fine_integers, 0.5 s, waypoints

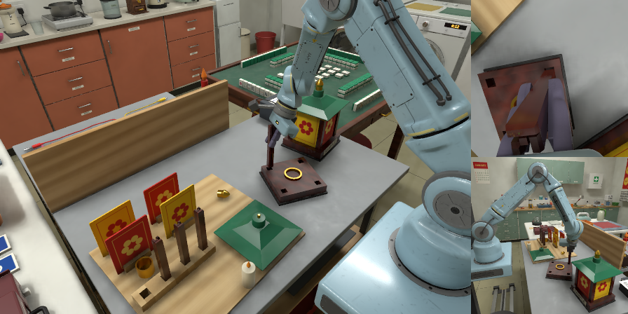R 557 -57 134, 16 38 -91, 91 -41 -1, 15. Base. Camera 32 543 665, 60 -53 -60, -67 -74 -2
55719,-5749,13439,-23993,-15514,-5092,1486,0,0,0

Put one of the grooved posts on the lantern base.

55541,-5556,13377,-24042,-15545,-5264,0,0,-10,0
